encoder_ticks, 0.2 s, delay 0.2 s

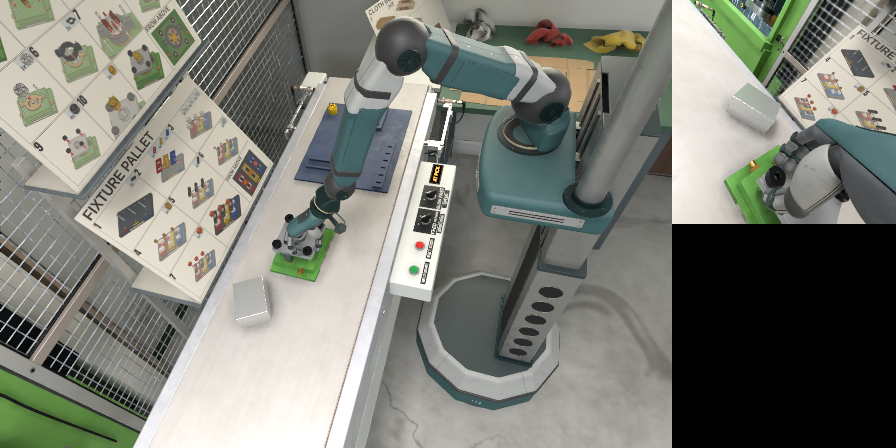R joints -27 53 108 -19 9, 552 272 97, -3 9 -100, 94 34 1, 33, tips 15 23 124, 24 70 125, 6 71 125. Torso joints 866. Base. Camera 157 843 1077, 28 -54 -79, -94 -31 -12
1742,2649,3278,1837,2149,33,15,23,124,24,70,125,6,71,125,866,0,0,2048

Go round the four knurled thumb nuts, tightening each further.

1715,2647,3287,1804,1771,33,15,22,124,24,71,125,5,71,125,866,0,0,2048
